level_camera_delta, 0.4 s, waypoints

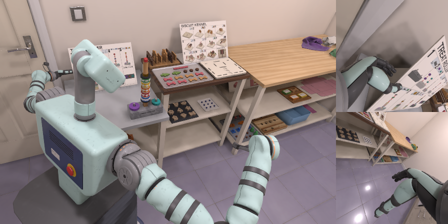R 380 674 518, 0 100 0, 63 0 78, 81, tips 13 -10 103, 18 89 104, 3 90 105. L -584 809 1284, 92 0 38, 33 -50 -80, 30, tips 12 -18 105, 20 -61 105, 5 -60 105. Base. Camera 942, 5 65 75, 100 -8 0

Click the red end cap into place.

R500500500t500500500i500500500 L468493433500500500499t500500500i500500500m500500500 B500500500
